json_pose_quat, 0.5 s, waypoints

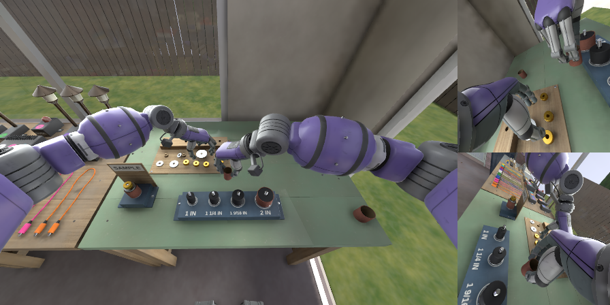R 440 2 115, 0 0 -100, 50 87 0, 22, tips 15 29 124, 23 65 125, 6 66 125, -11 42 56. L 555 105 71, -1 -1 -100, -40 92 0, 55, tips 15 -12 124, 24 -82 126, 6 -82 125, -10 -41 66. Base. Head 0 48. Camera 150 0 529, 67 0 -74, 0 -100 0
{"right": {"position": [0.440, 0.002, 0.115], "rotation": [0.002, 0.259, 0.966, 0.002], "gripper": 0.022, "thumb": [0.015, 0.029, 0.124], "index": [0.023, 0.065, 0.125], "middle": [0.006, 0.066, 0.125], "ring": [-0.011, 0.042, 0.056]}, "left": {"position": [0.555, 0.105, 0.071], "rotation": [0.005, 0.206, -0.979, 0.002], "gripper": 0.055, "thumb": [0.015, -0.012, 0.124], "index": [0.024, -0.082, 0.126], "middle": [0.006, -0.082, 0.125], "ring": [-0.010, -0.041, 0.066]}, "base": [0.000, 0.000, 0.000], "head": [-0.001, 0.837]}

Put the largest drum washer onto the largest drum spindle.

{"right": {"position": [0.406, 0.064, 0.134], "rotation": [0.001, 0.258, 0.966, 0.003], "gripper": 0.007, "thumb": [0.014, 0.040, 0.122], "index": [0.023, 0.060, 0.123], "middle": [0.006, 0.062, 0.123], "ring": [-0.011, 0.043, 0.055]}, "left": {"position": [0.602, 0.120, 0.054], "rotation": [-0.001, 0.171, -0.985, -0.001], "ring": [-0.010, -0.041, 0.065]}}
